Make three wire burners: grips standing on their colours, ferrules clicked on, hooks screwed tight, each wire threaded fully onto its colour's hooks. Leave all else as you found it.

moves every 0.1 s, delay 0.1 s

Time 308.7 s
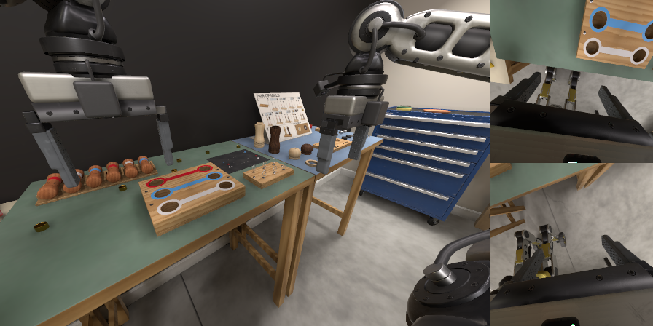C524 R547537329500600500583500556110e603504289 L454530308500600500583500556110e420489246 E466524

hold
E510509
E536533
E569563
E597588
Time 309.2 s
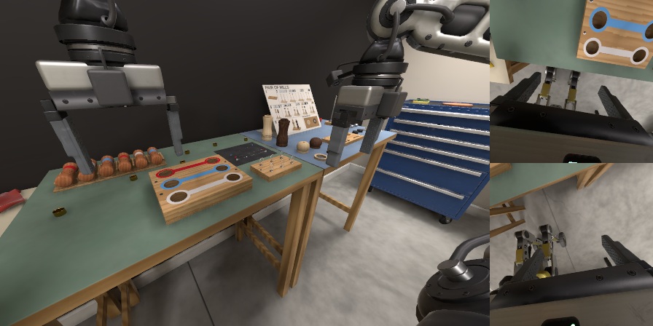C530 R559534323500600500589500545110e610502277 L463528314500600500589500545110e423487256 E473531

E608598
E598589
E569562
hold
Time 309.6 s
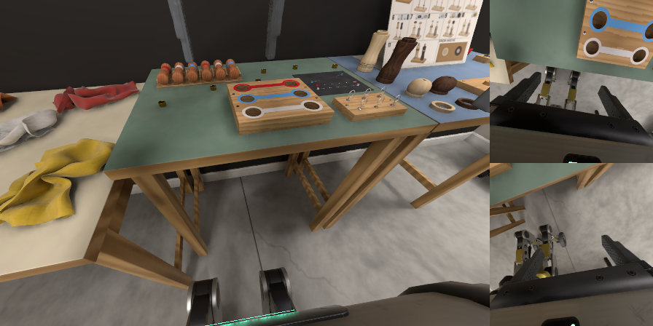C551 R590528296500600500600500508110e619495234 L498521324500600500600500509110e438480285 E495551

hold
hold
hold
hold
hold
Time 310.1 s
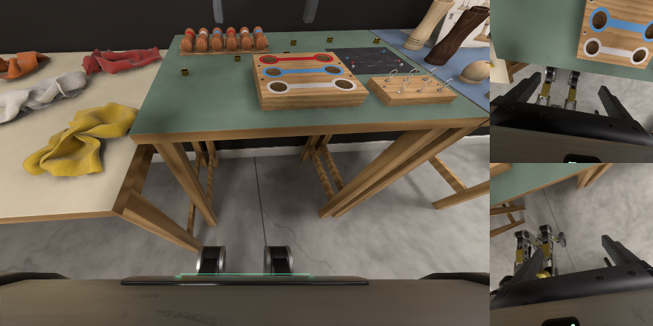C555 R595526289500600500600500500110e619494225 L505520324500600500600500500110e443479291 E500555

hold
R500498500 L500498500
R500495500e500495500 L500495500e500495500
R500490500e500490500 L500490500e500489500
R500485500e501485500 L500485500e500484500
R500481500e500481500 L500481500e500481500
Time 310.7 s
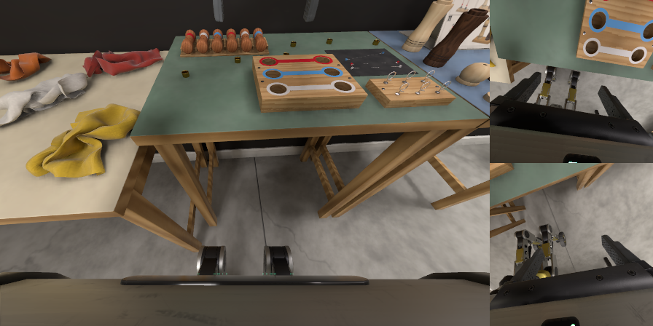C555 R595526289500600500600500500110e619493225 L505520324500600500600500500110e443478291 E500555

R500477500e499478500 L500477500e501479500
R500475500e499477500 L500475500e501479499
R500476500e499477500 L500476500e501479499
R500478500e500479500 L500479500e500479500
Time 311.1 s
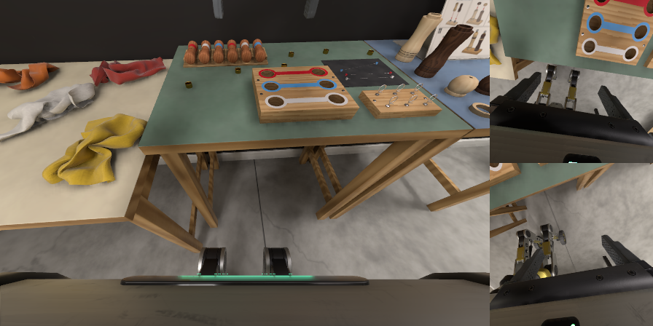C555 R595525289500600500600500500110e618493225 L505519324500600500600500500110e443479291 E500555

R500480500e500479500 L500480500e500479500
R500480500e500479500 L500479500e500479500
R500479500e500479500 L500478500e500479500
R500479500e501480500 L500480500e500479500
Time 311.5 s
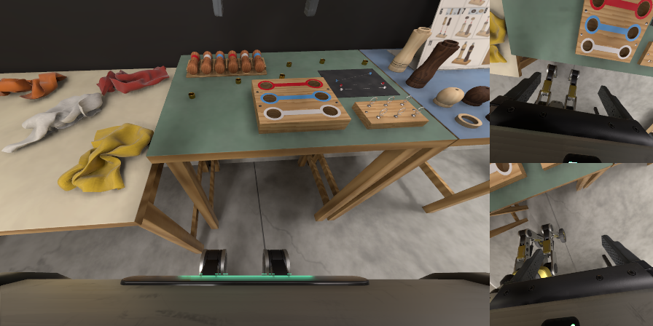C555 R595525289500600500600500500110e618491225 L505518324500600500600500500110e443477291 E500555

R500479500e500479500 L500480500e500479500
R500480500e500479500 L500480500e500480500
R500481500e500480500 L500480500e500480500
R500480500e500480500 L500480500e500480500
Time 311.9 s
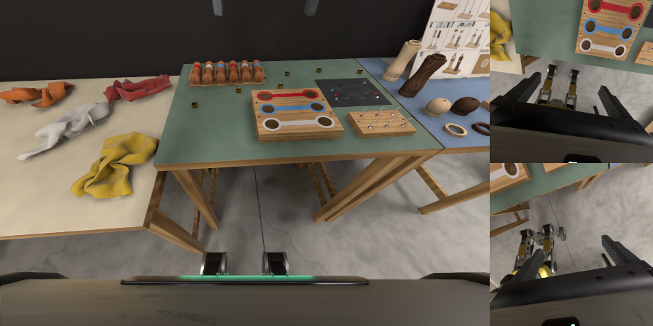C555 R595525289500600500600500500110e618492225 L505518324500600500600500500110e443477291 E500555

R500480500e500480500 L500480500e500480500
R500479500e500480500 L500479500e500480500
R500481500e501480500 L500481500e500480500
R500480500e501480500 L500481500e500480500
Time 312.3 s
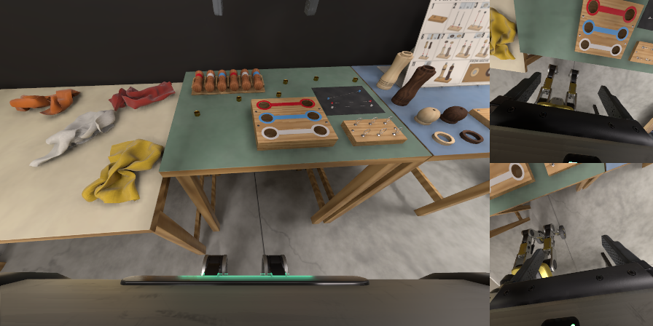C555 R595524289500600500600500500110e618491225 L505518324500600500600500500110e443477291 E500555

R500480500e500480500 L500480500e500480500
R500480500e500480500 L500480500e500480500
R500480500e500480500 L500480500e500480500
R500480500e500480500 L500480500e500480500
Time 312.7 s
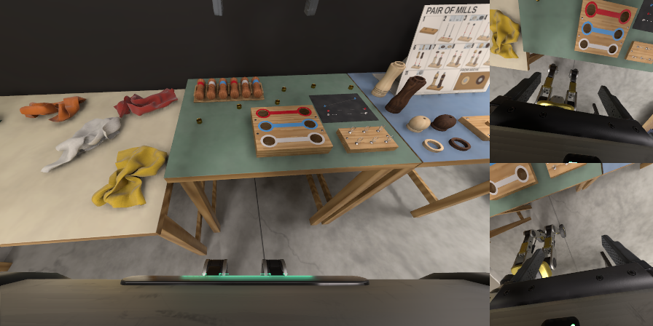C555 R595525289500600500600500500110e618492225 L505518324500600500600500500110e443477291 E500555

R500480500e500480500 L500480500e500480500
R500481500e500480500 L500480500e500480500
R500482500e501481500 L500482500e499480501
R500484500e502482500 L500485500e498480501
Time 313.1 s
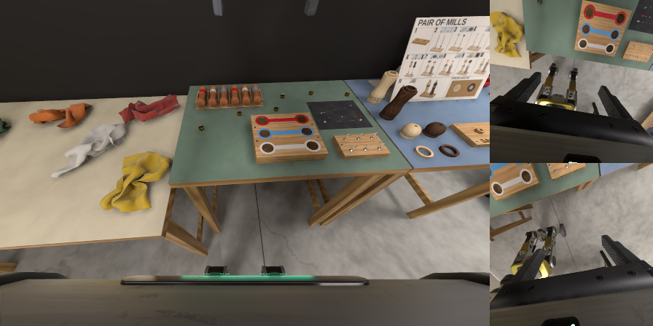C555 R595525289500600500600500500110e618492225 L505518324500600500600500500110e443477291 E500555

R500488500e502486500 L500489500e498484501
R500494500e501492500 L500494500e499492501
hold
L500499500
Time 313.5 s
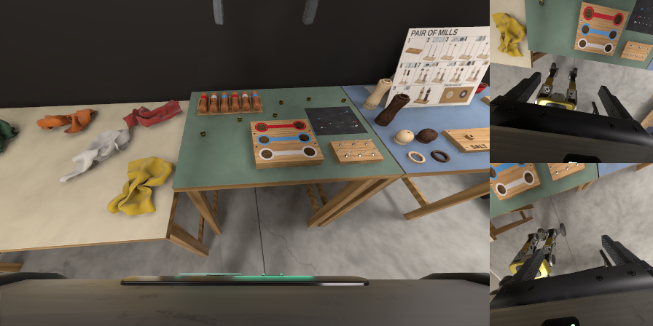C555 R595527289500600500600500500110e619494225 L505521324500600500600500500110e443479291 E500555

hold
hold
hold
B500500498
B500500491
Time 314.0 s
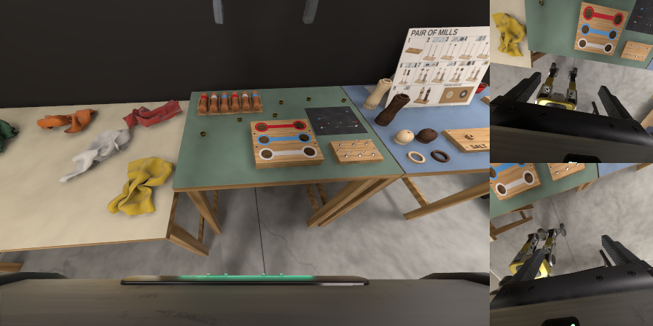C555 R595527289500600500600500500110e619494224 L505520324500600500600500500110e443479291 E500555

B500500481
B500500469
B500500459
R501500499 L501500500 B500500449
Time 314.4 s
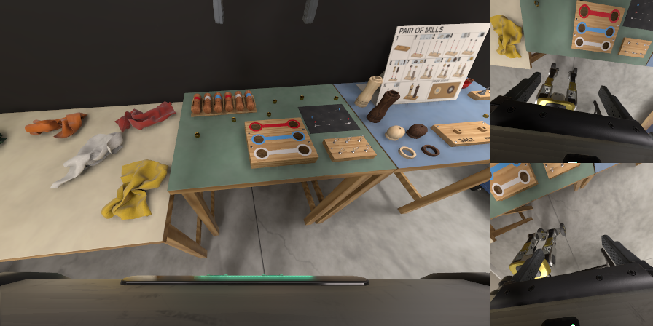C555 R595527289500600500600500500110e619494222 L505520324500600500600500500110e444479292 E500555

B500500441
B500500434
L501499499 B500500429
B500500424
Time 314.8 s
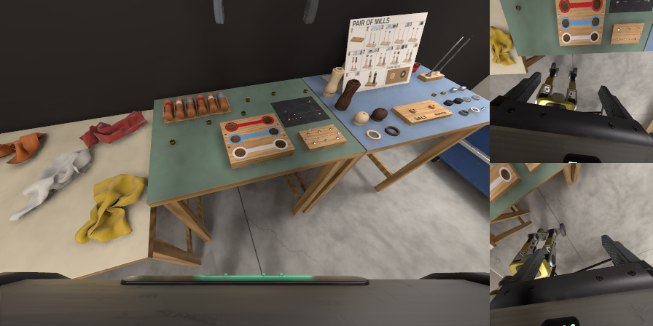C555 R595527289500600500600500500110e619494221 L506520324500600500600500500110e445479293 E500555

R500499499 L501500500 B500500421
B500500420
L500500500 B500500421
R500500500 B500500422
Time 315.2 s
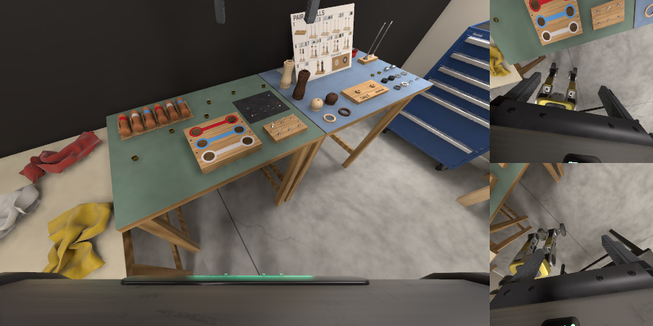C555 R595526289500600500600500500110e619494224 L506520324500600500600500500110e443479291 E500555

B500500425
B500500430
B500500437
B500500445
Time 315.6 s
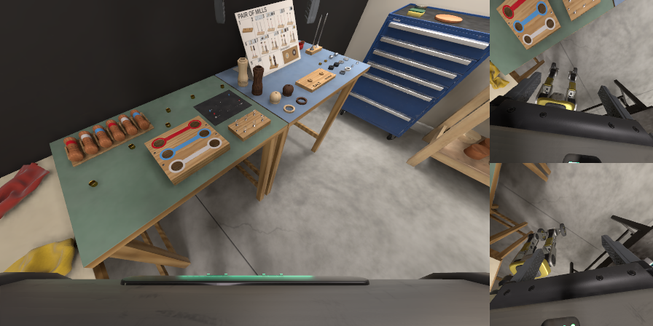C555 R595527289500600500600500500110e619494222 L506520324500600500600500500110e445479293 E500555

B500500453
R499500501 L499500500 B500500463
B500500473
B500500484
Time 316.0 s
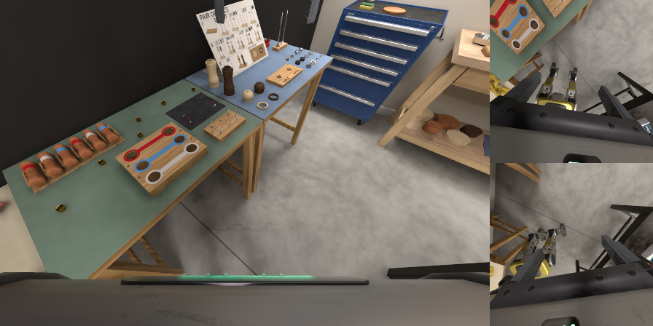C555 R595527289500600500600500500110e619494224 L506520324500600500600500500110e443479292 E500555

R499500501 L499500500 B502500494
B509500500
L499500501 B522500501
R500500502 B535500501
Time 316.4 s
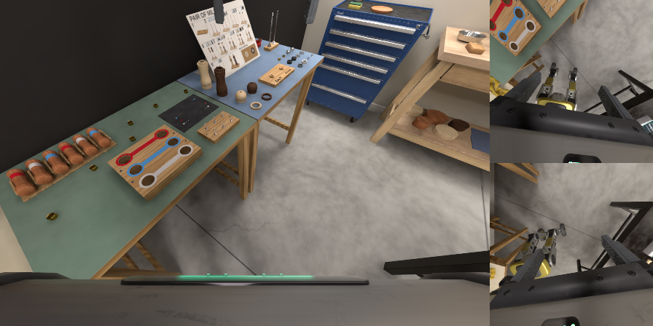C555 R595526289500600500600500500110e619494227 L506520324500600500600500500110e443479294 E500555

B547500500
B556500500
B561500500
B562500500
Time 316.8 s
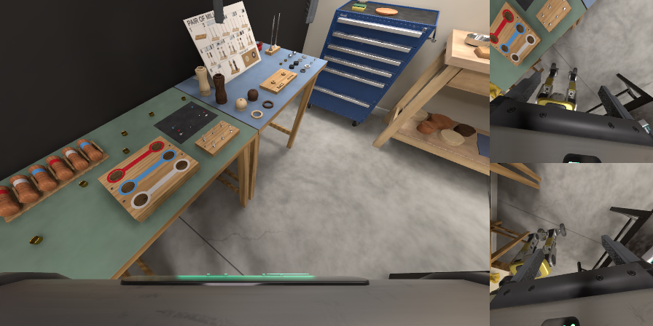C555 R595526289500600500600500500110e619494228 L505520324500600500600500500110e443479295 E500555

B561500500
B556500500
B547500500
B536500500
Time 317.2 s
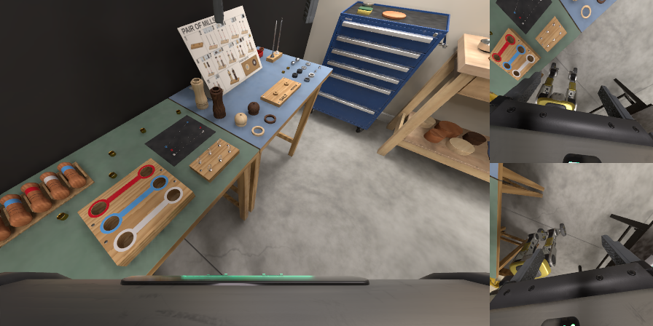C555 R595527289500600500600500500110e619494226 L505520324500600500600500500110e443479293 E500555

B524500500
B511500501
B501500505
L500499498 B498500513
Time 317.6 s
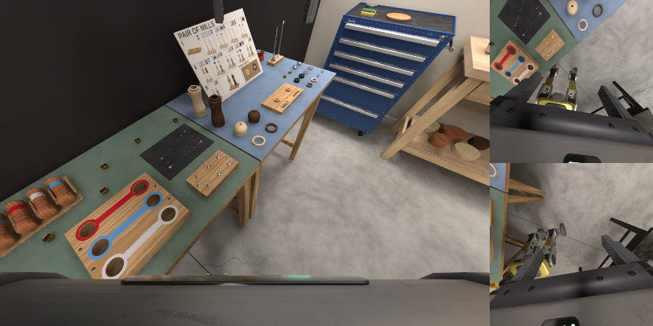C555 R595527289500600500600500500110e619494224 L505520324500600500600500500110e443479291 E500555

B499500524
B500500534
L499501502 B501500544
R499500501 B501500552
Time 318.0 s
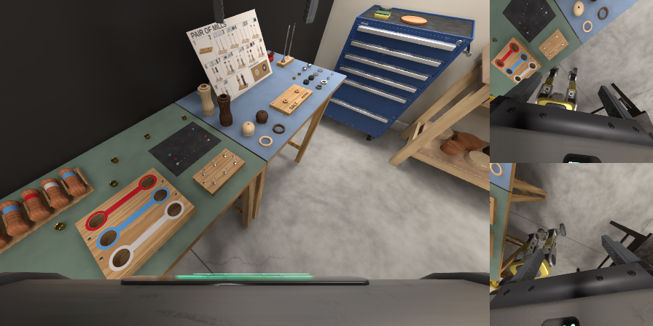C555 R595527289500600500600500500110e619494227 L505520324500600500600500500110e441479290 E500555

B501500560
L499500500 B500500567
B500500573
B500500577
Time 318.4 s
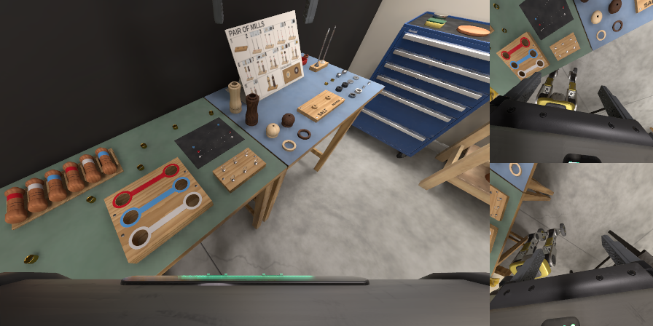C555 R595527289500600500600500500110e619493225 L505520324500600500600500500110e442479291 E500555

B500500579
B500500580
B500500581
L499500500 B500500580
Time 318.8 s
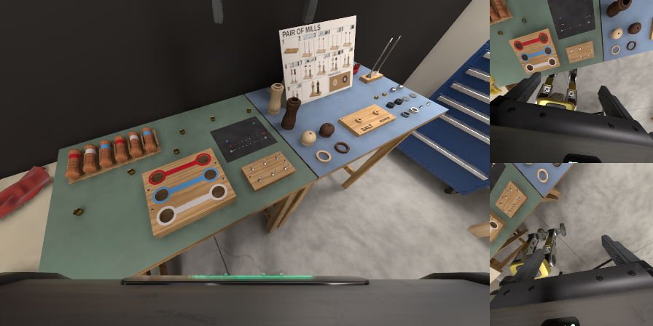C555 R595527289500600500600500500110e619493225 L505520324500600500600500500110e442479291 E500555

B500500577
L500500500 B500500573
B500500567
B500500561
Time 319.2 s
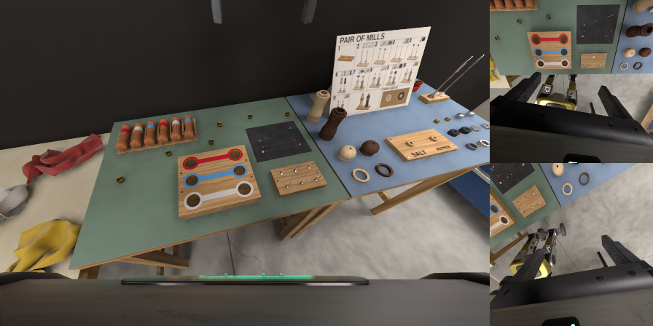C555 R595526289500600500600500500110e619493228 L505520324500600500600500500110e441479290 E500555

B500500553
B500500545
L501500500 B500500535
B500500525
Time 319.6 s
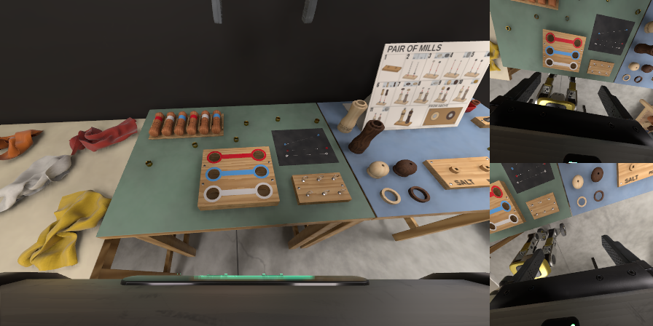C555 R595526289500600500600500500110e619493226 L505520324500600500600500500110e442479291 E500555

R501500499 B500500515
L501500500 B502500506
R501500499 B512500501
B528500499
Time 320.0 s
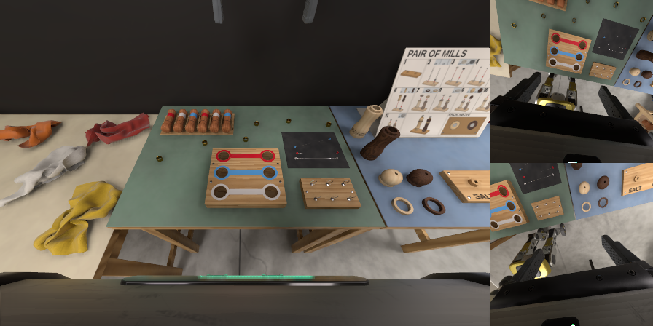C555 R595526289500600500600500500110e619494226 L505520324500600500600500500110e443479293 E500555

L500501503 B541500499
B546500500
B541500500
B528500500
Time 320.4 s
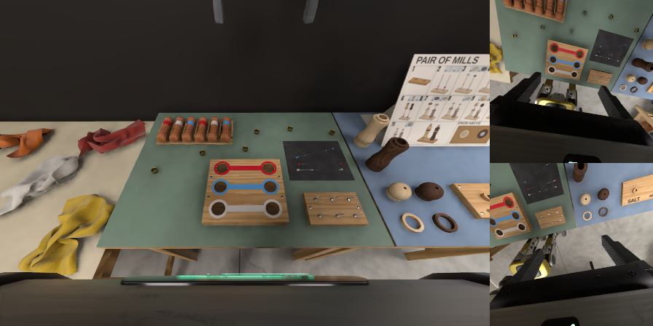C555 R595527289500600500600500500110e619494224 L505520324500600500600500500110e443479291 E500555

hold
hold
hold
hold
